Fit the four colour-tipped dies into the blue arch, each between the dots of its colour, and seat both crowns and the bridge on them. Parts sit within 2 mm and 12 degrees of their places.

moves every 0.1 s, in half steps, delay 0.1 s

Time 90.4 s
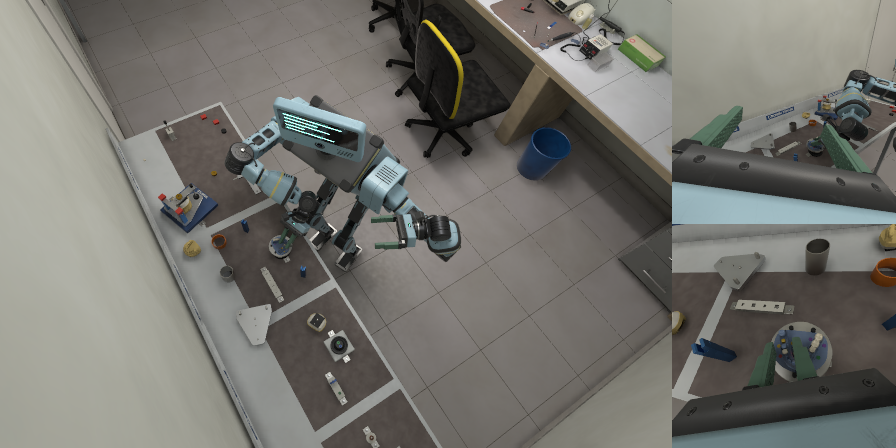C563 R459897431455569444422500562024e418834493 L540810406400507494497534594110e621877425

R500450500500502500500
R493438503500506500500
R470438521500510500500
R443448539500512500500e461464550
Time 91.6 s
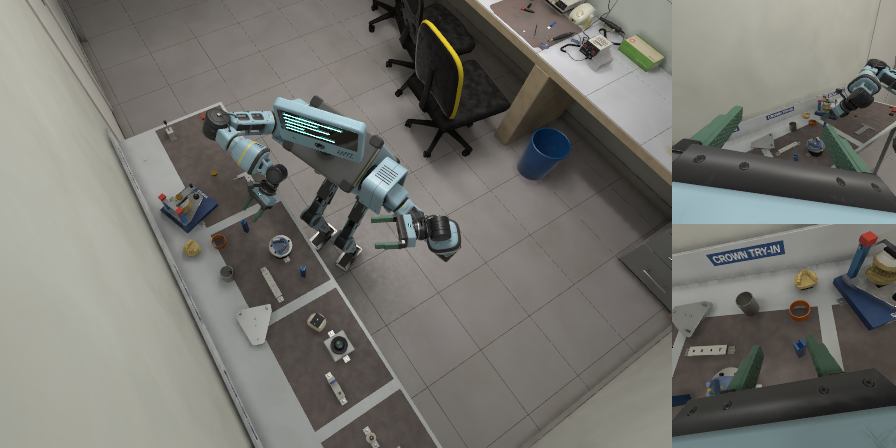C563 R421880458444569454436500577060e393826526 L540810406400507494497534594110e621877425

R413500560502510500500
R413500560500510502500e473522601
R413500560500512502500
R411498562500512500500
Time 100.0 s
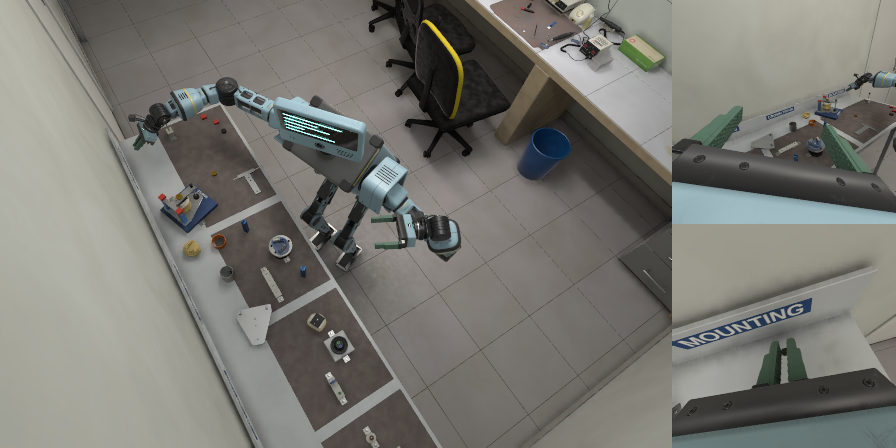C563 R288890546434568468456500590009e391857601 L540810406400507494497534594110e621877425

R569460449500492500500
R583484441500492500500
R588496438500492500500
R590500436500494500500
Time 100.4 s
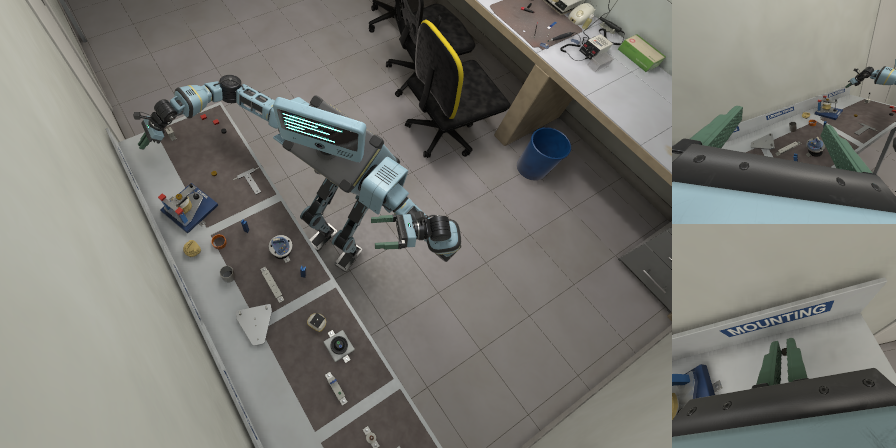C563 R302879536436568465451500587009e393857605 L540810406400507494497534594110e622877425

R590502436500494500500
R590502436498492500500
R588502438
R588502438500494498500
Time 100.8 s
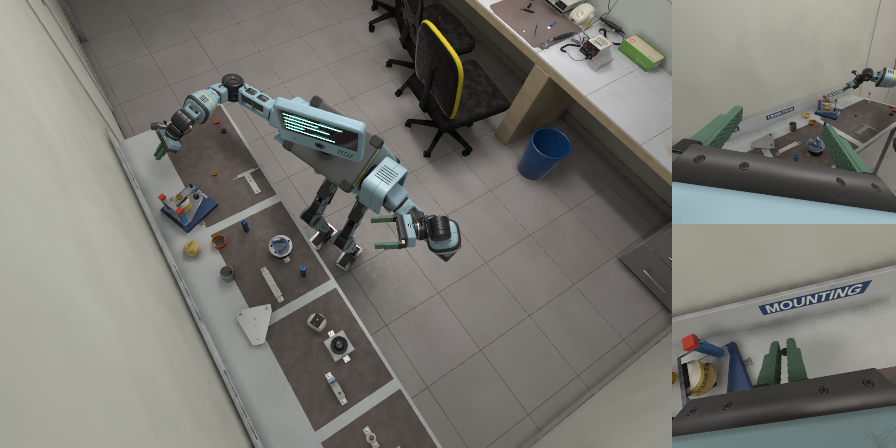C563 R322879522437568461447500585009e395858607 L540810406400507494497534594110e622877425

R588500436500492498500
R588500436500492500500
R588500436500494500500e482482473 Le500500498
R590502436500494498500e479476466
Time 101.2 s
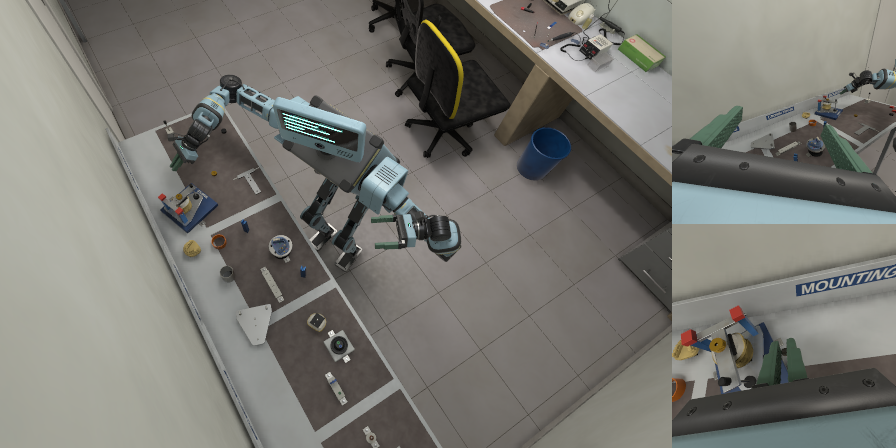C563 R341879508439568458443499582009e393857604 L540810406400507494497534594110e622877425

R594498433500494500500e477470456
R592502436500494500500e476470451
R588500438498492500500e477470443
R588500438500492498500e476464435
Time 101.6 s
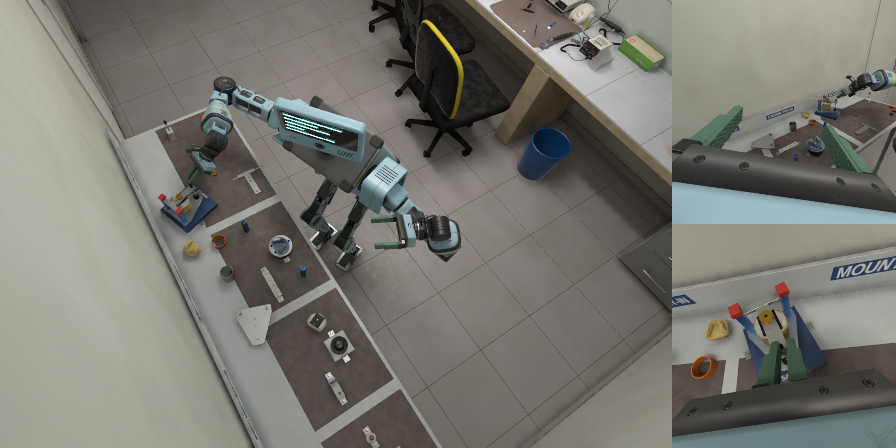C563 R361879494441568456440499580009e388851594 L540810406400507494497534594110e621877425

R589502438500494498500e477464421
R590500436500494500500e480462412
R588500436500494500500e485460408
R589500438500494500500e493460399
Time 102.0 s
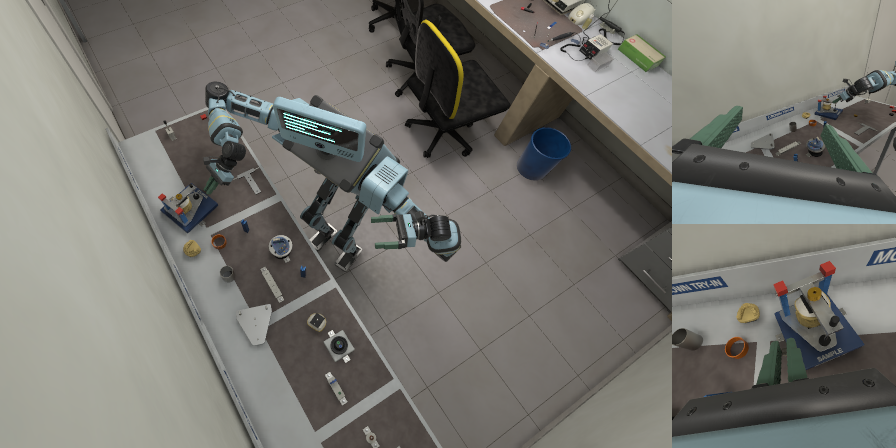C563 R381879480444568453436500577009e383843577 L540810406400507494497534594110e621877425

R589500438500492498500e501464395
R590502436500492498500e508466392
R588502438498494500500e517472389
R590500436498494500500e525474389
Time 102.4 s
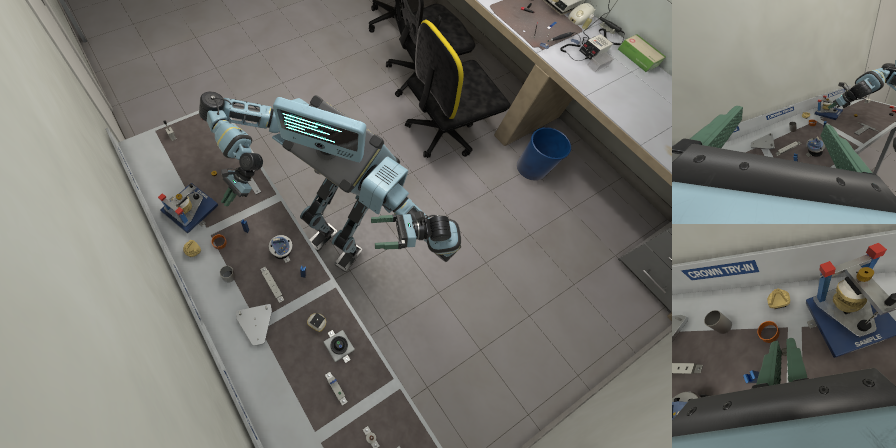C563 R401879467446568451432500573009e383835554 L540810406400507494497534594110e621877425

R589500438500494500500e535474390
R589498438500494500500e542478394
R590500436500492498500e547486398
R589502438500492498500e552490405
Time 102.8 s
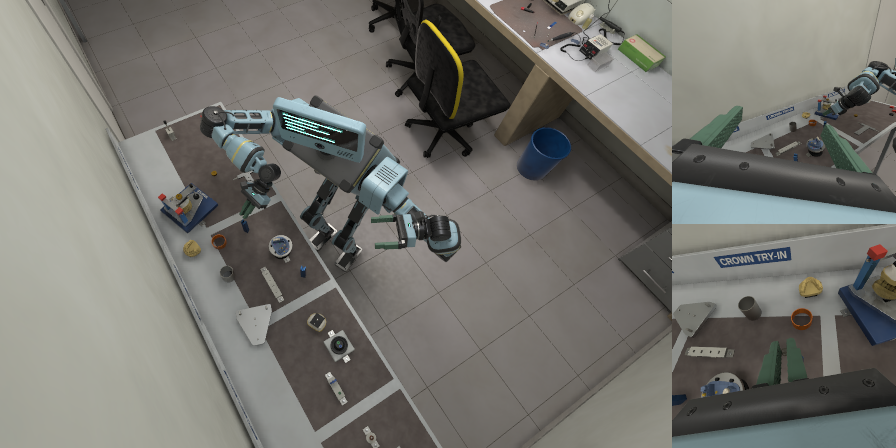C563 R421879453448568448429500570009e391829529 L540810406400507494497534594110e621877425

R589500440500494500500e558492410
R587500440500494500500e565494416
R588500438498492500500
R583510441498492500500
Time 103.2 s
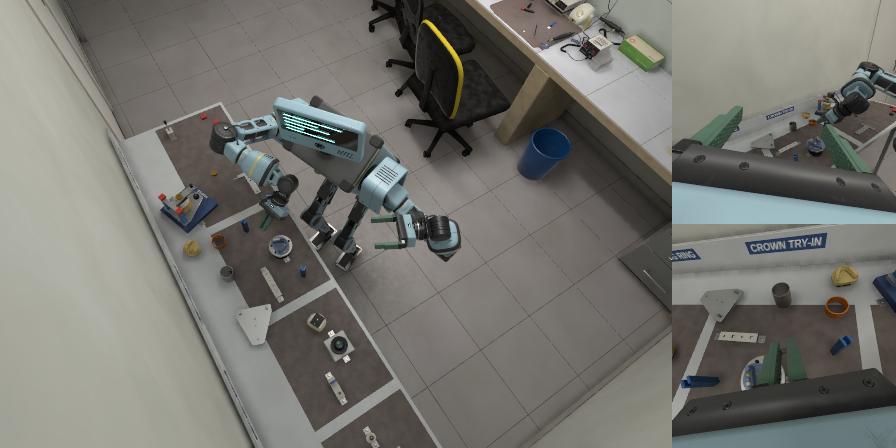C563 R441879439451569446426500567009e404827509 L540810406400507494497534594110e621877425

R573530449500492500500
R550546466500494500500
R523552486498496500500e518520477
R505546497e504520488
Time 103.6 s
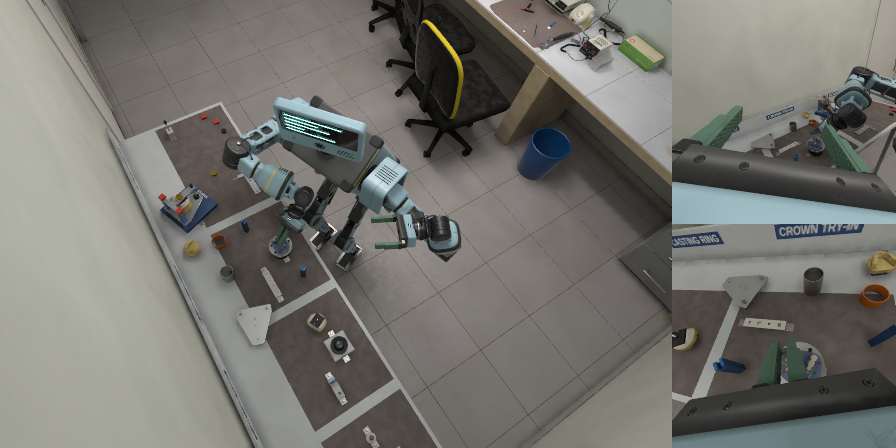C563 R456885428454568444422500563009e416831495 L540810406400507494497534594110e621877425

R500536502500498500500e497522493
R500526502e499514496
R500512500
hold
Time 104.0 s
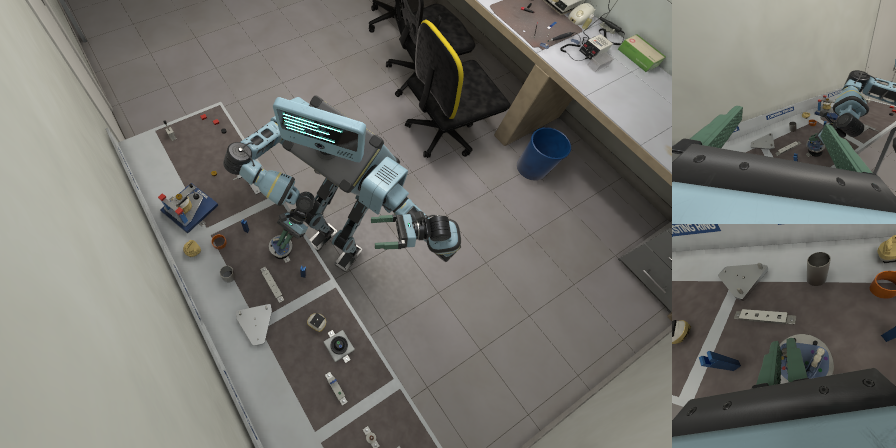C563 R457894428454568443422500562009e416835494 L540810406400507494497534594110e621877425

hold
hold
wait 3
R498506500
R498510500
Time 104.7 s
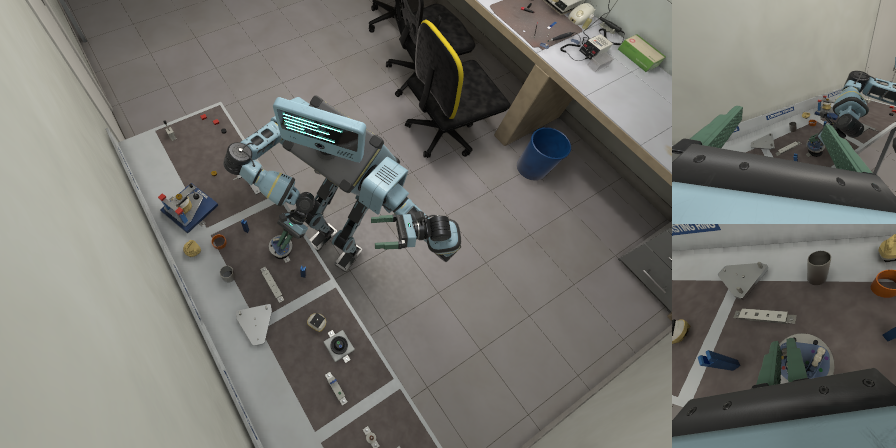C563 R457894428454568443422500562009e416835493 L540810406400507494497534594110e621877425

R498512500
R500510500
R500510500
R500508500
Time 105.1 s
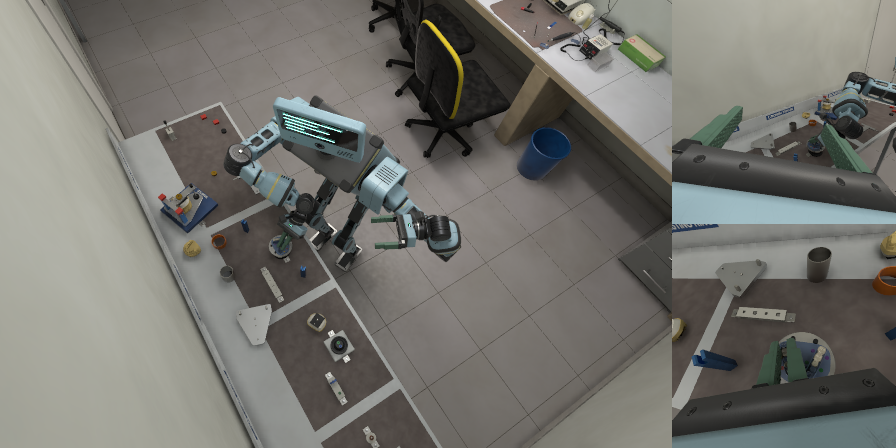C563 R456896428454568443422500562009e416837493 L540810406400507494497534594110e621877425

hold
hold
R500500500
hold
R500500500500500500514
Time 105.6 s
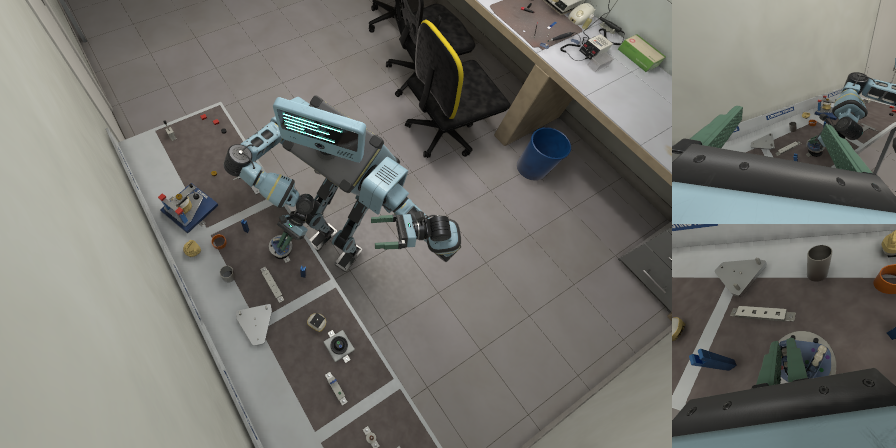C563 R456897428454568443422500562009e416837493 L540810406400507494497534594110e621877425

hold
hold
hold
hold
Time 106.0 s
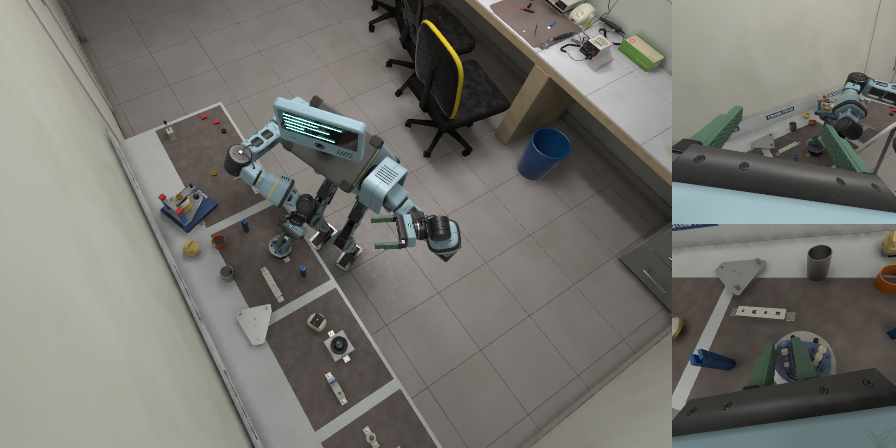C563 R456897428454568443422500562023e416837493 L540810406400507494497534594110e621877425

hold
R500488500
R500474500500500500540
R500462500500500500540
R499454504500500500540
R507444521500500500540e499464516
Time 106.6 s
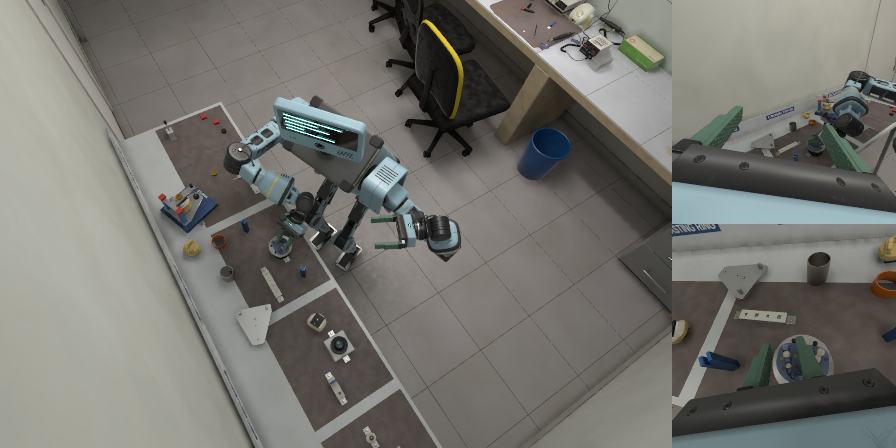C563 R456892428455568443422500562040e416835494 L540810406400507494497534594110e621877425

R514440539500500500535e501458518
R516450547e499464518
R514466547
R512480537
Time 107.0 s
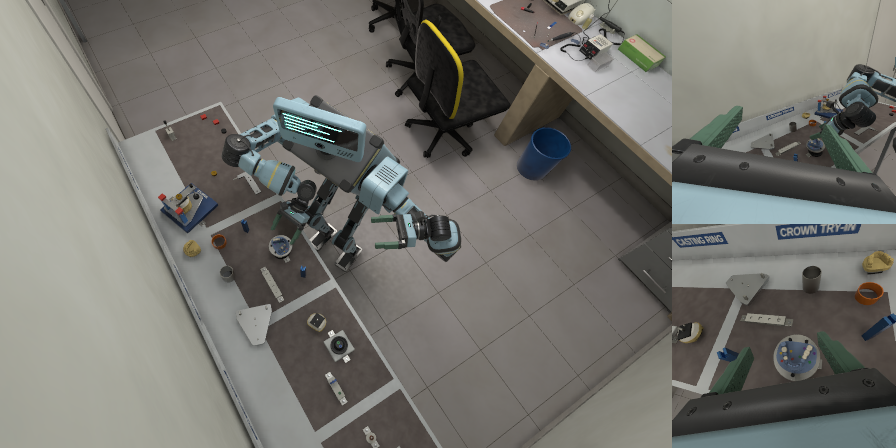C563 R459880435455568442422500562090e416827498 L540810406400507494497534594110e621877425

R507488521
R502494511
hold
hold
